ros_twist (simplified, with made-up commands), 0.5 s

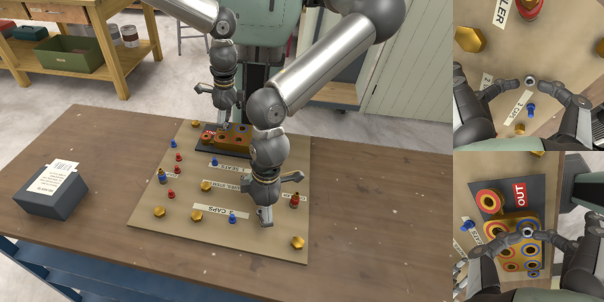R 365 -31 66, -3 0 -100, -100 2 3, 13, tips 0 -18 129, 23 93 137, 0 13 130, -23 93 137. L 635 124 23, -2 -1 -100, 92 39 -2, 26, tips 0 23 129, 23 -103 129, 0 -21 130, -23 -103 129. Base. Camera 1013 140 618, -68 -18 -71, -24 97 -2

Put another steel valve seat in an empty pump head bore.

right_twist: {linear: {x: 0.000, y: 0.004, z: -0.004}, angular: {x: 0.00, y: 0.00, z: 0.00}}
right_gripper: {position: 0.010}
right_thumb: {thumb_x: 0.000, thumb_y: 0.000, thumb_z: 0.000}
right_index: {index_x: 0.000, index_y: 0.000, index_z: 0.000}
right_middle: {middle_x: 0.000, middle_y: 0.000, middle_z: 0.000}
right_ring: {ring_x: 0.000, ring_y: 0.000, ring_z: 0.000}
left_twist: {linear: {x: -0.001, y: 0.000, z: -0.007}, angular: {x: 0.00, y: 0.00, z: 0.00}}
left_gripper: {position: 0.026}
left_thumb: {thumb_x: 0.000, thumb_y: 0.000, thumb_z: 0.000}
left_index: {index_x: 0.000, index_y: 0.000, index_z: 0.000}
left_middle: {middle_x: 0.000, middle_y: 0.000, middle_z: 0.000}
left_ring: {ring_x: 0.000, ring_y: 0.000, ring_z: 0.000}
cmd_vel: {linear: {x: 0.000, y: 0.000}, angular: {z: 0.000}}
